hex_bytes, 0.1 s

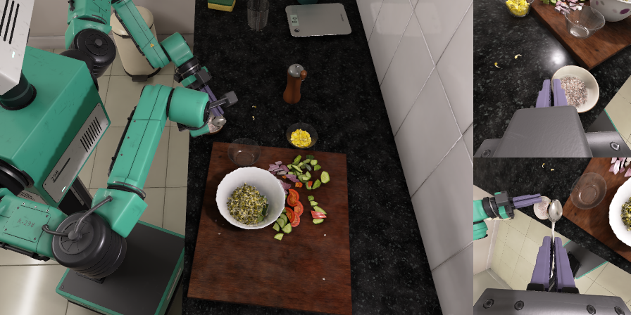R -88 802 591, -1 88 47, 31 45 -84, 6. L -55 988 774, 53 63 -56, -60 -19 -78, 4. Camera 1021, 0 85 53, 100 0 0

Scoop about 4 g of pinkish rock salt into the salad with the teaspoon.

81079B91588D7A07E3FFF800800800800800800FEA
